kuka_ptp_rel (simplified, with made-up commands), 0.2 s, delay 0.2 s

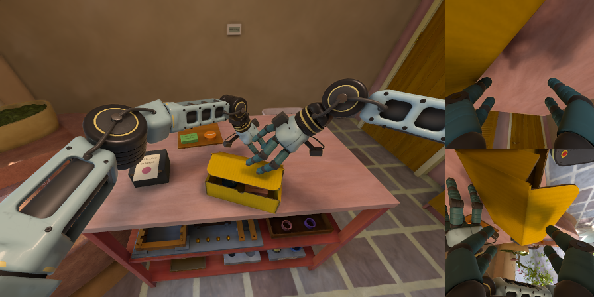R joints 115 42 -106 101 -53 54 57, 487 -24 199, 8 61 -79, -99 12 -1, 80, tips 18 -48 131, 19 48 131, -19 48 131, -19 -48 131. L joints 99 6 -113 51 -59 50 71, 652 -27 81, 28 -41 -87, 82 57 -1, 87, tips 18 51 131, 19 -51 131, -19 -50 131, -19 51 131. Torso joints 622. Base. Head 10 41. Camera 138 14 511, 74 13 -66, 17 -99 0

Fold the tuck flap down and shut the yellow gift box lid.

R: PTP_REL {A1 1.37, A2 0.40, A3 -0.81, A4 3.10, A5 -1.26, A6 -0.54, A7 3.09}
R: GRIP(79.8)
L: PTP_REL {A1 0.03, A2 0.03, A3 -0.01, A4 0.08, A5 -0.01, A6 -0.02, A7 0.04}
L: GRIP(86.3)
